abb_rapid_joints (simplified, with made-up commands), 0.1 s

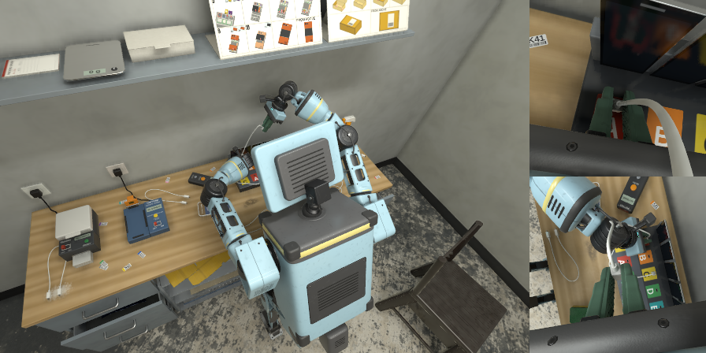R joints 148 11 -93 48 -52 91 134, 605 -36 1208, 4 45 -89, 100 -3 4, 10. L joints 121 10 -112 68 63 -54 73, 716 58 859, 60 0 -80, -1 -100 0, 13. Torso joints 384. Base. Camera -228 400 2036, 54 -30 -78, -41 -91 6
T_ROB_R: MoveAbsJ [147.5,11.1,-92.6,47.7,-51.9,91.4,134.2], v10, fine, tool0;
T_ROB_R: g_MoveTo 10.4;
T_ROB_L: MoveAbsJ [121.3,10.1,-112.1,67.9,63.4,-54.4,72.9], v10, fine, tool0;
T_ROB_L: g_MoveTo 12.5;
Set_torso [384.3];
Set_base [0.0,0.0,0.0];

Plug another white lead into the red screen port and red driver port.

T_ROB_R: MoveAbsJ [147.4,11.2,-92.6,47.8,-51.9,91.3,134.2], v10, fine, tool0;
T_ROB_R: g_MoveTo 0.4;
T_ROB_L: MoveAbsJ [121.2,10.0,-112.0,67.8,63.4,-54.3,72.8], v10, fine, tool0;
T_ROB_L: g_MoveTo 0.0;
